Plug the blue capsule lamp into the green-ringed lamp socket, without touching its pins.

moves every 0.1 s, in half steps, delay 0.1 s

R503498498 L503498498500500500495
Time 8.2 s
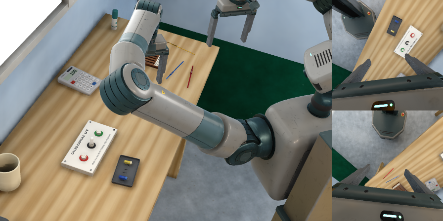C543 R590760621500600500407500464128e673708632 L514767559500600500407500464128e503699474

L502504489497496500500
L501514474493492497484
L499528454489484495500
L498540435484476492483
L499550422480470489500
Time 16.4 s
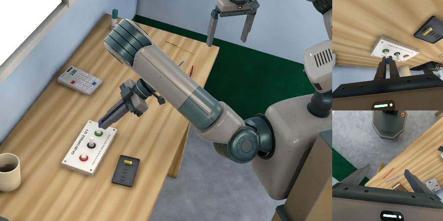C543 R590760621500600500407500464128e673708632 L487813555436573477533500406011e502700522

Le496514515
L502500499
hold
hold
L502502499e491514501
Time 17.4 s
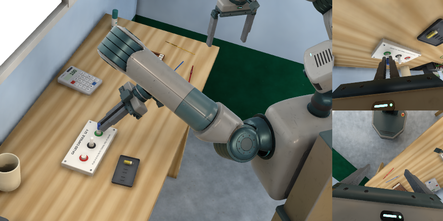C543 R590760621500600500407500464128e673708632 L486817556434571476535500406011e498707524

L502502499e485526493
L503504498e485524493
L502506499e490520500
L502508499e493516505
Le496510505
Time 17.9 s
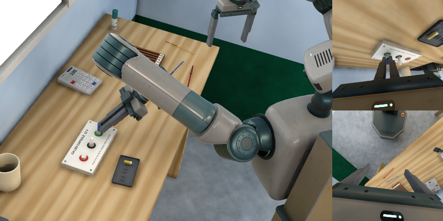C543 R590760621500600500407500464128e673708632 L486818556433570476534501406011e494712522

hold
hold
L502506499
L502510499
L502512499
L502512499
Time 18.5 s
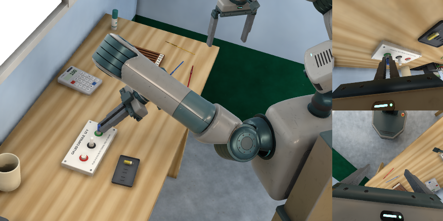C543 R590760620500600500407500464128e673708632 L486819556433570476534501406011e494713523

L502514499
L502512499
L502508499
hold
hold
L502504499
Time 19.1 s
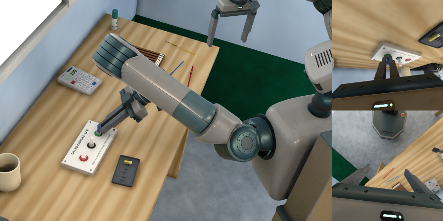C543 R590760620500600500407500464128e672708632 L486820556432570476534501406011e494714524

L502502499
L502498499
L502496499
hold
hold
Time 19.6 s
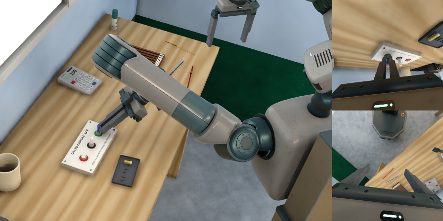C543 R590760621500600500407500464128e673708632 L486820556433571476534500406011e494714523

L502496499500500500510
L502498499500500500529
hold
L504498499
L510490500
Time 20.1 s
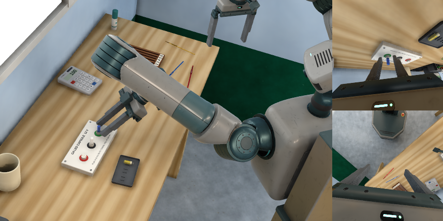C543 R590760621500600500407500464128e673708632 L486820556434571476534500406040e494714522

L518478504
L527462508
L534446510
L538432512
L538424512e518468494
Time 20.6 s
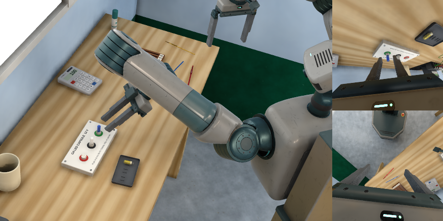C543 R590760621500600500407500464128e673708632 L490813558434571477534501406040e496710523

L534428510e507484485
L526438506e502494486
L516462501
L507480500
hold
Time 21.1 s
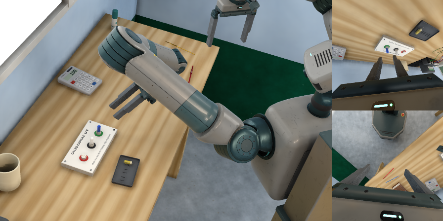C543 R590760620500600500407500464128e673708632 L496801560434571477534500406040e498705520

hold
hold
hold
hold
hold
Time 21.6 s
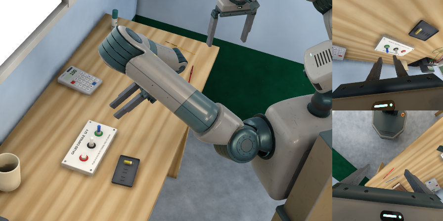C543 R590760621500600500407500464128e673708632 L496800560434571476534500406040e498704520

hold
hold
hold
hold
hold
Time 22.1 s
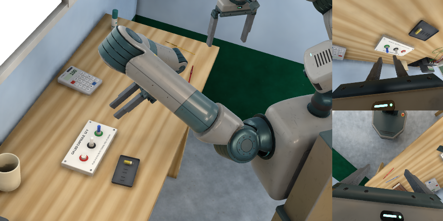C543 R590760621500600500407500464128e673708632 L496800560434571476534500406040e498704520

done
